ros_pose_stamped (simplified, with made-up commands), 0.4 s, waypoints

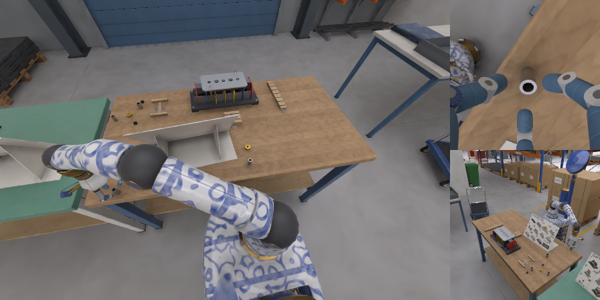R 332 556 58, 0 -1 -100, 100 8 0, 42, tips 0 -29 146, 25 15 147, -25 14 147. Base. Camera 10 139 714, 54 -10 -83, -18 -98 0
pose: {position: {x: 0.3320, y: 0.5560, z: 0.0579}, orientation: {x: 0.679, y: 0.734, z: -0.002, w: 0.002}}
gripper: {position: 0.0418}
thumb: {thumb_x: 0.0000, thumb_y: -0.0289, thumb_z: 0.1465}
index: {index_x: 0.0249, index_y: 0.0146, index_z: 0.1468}
middle: {middle_x: -0.0251, middle_y: 0.0144, middle_z: 0.1467}
base: {forward: 0.0000, left: 0.0000, turn_left: 0.000}

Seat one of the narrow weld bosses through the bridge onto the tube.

pose: {position: {x: 0.3348, y: 0.5581, z: 0.0320}, orientation: {x: 0.679, y: 0.734, z: -0.001, w: 0.002}}
gripper: {position: 0.0416}
thumb: {thumb_x: 0.0000, thumb_y: -0.0294, thumb_z: 0.1468}
index: {index_x: 0.0247, index_y: 0.0141, index_z: 0.1470}
middle: {middle_x: -0.0250, middle_y: 0.0149, middle_z: 0.1470}
base: {forward: 0.0000, left: 0.0001, turn_left: 0.000}
